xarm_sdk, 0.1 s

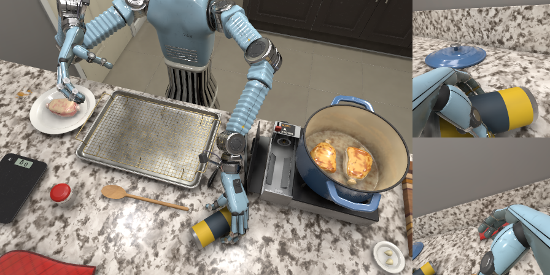R 586 -78 307, 11 83 -55, 99 -14 -1, 108, tips 16 23 126, 25 155 127, 7 155 127, -11 156 122, -28 156 103. L 798 349 38, 36 -46 -81, -72 -69 7, 93, tips 16 -35 127, 25 -144 128, 7 -144 128, -12 -145 122, -28 -147 106. Camera 1028 371 880, -51 -14 -85, -27 96 1
right.set_servo_cartesian([585.5, -78.1, 307.1, -178.7, -56.7, 81.0])
right.set_gripper_position(850)
right.move_thumb(16.1, 22.8, 126.3)
right.move_index(24.9, 155.3, 127.3)
right.move_middle(6.5, 155.1, 127.3)
right.move_ring(-11.4, 155.8, 122.5)
right.move_little(-28.0, 155.9, 103.0)
left.set_servo_cartesian([797.9, 348.9, 38.2, 175.3, -35.4, -43.8])
left.set_gripper_position(728)
left.move_thumb(16.2, -34.9, 127.1)
left.move_index(25.5, -143.9, 127.5)
left.move_middle(6.5, -144.0, 127.6)
left.move_ring(-11.5, -144.6, 122.5)
left.move_little(-27.9, -146.9, 106.1)

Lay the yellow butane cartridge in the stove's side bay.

right.set_servo_cartesian([585.4, -78.2, 307.3, -178.8, -56.7, 81.1])
left.set_servo_cartesian([799.9, 347.8, 38.6, 176.4, -34.7, -44.0])
left.set_gripper_position(723)
left.move_thumb(16.5, -34.0, 126.7)
left.move_index(24.5, -143.6, 127.6)
left.move_middle(6.5, -143.1, 127.6)
left.move_ring(-11.5, -144.7, 122.5)
left.move_little(-27.7, -147.1, 106.2)
